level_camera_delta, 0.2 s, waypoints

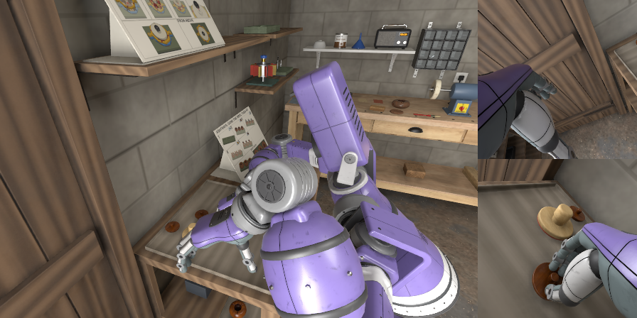R -56 721 771, 0 100 -1, -100 0 0, 20, tips 15 30 124, 24 65 125, 6 65 125, -10 40 65. L -42 390 320, 0 100 0, 98 0 -22, 96, tips 15 12 123, 21 -106 124, 4 -106 125, -13 -107 122. Base. Camera 1592, -1 49 87, 100 2 0

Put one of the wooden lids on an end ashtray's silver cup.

R500500500500500500498t500502500i500499501m500499501r500499501 B500500500
